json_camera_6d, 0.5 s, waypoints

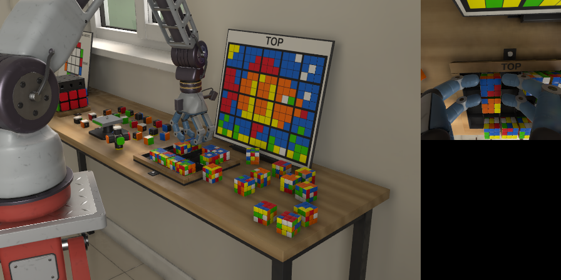R -50 5 1360, 2 94 34, 66 25 -71, 34, tips 18 -25 130, 18 25 130, -18 25 130, -18 -25 130. Base. Camera 1286, -2 -94 -34
{"arm": {"position": [-0.050, 0.005, 1.360], "rotation": [0.755, -0.241, 0.610, 0.655, 0.246, -0.714], "gripper": 0.034, "thumb": [0.018, -0.025, 0.130], "index": [0.018, 0.025, 0.130], "middle": [-0.018, 0.025, 0.130], "ring": [-0.018, -0.025, 0.130]}, "base": [0.000, 0.000, 0.000]}

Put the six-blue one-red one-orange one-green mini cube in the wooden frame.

{"arm": {"position": [-0.030, -0.003, 1.314], "rotation": [0.755, -0.241, 0.610, 0.655, 0.246, -0.714], "gripper": 0.034, "thumb": [0.018, -0.025, 0.131], "index": [0.018, 0.025, 0.130], "middle": [-0.018, 0.025, 0.131], "ring": [-0.018, -0.025, 0.130]}, "base": [0.000, 0.000, 0.000]}
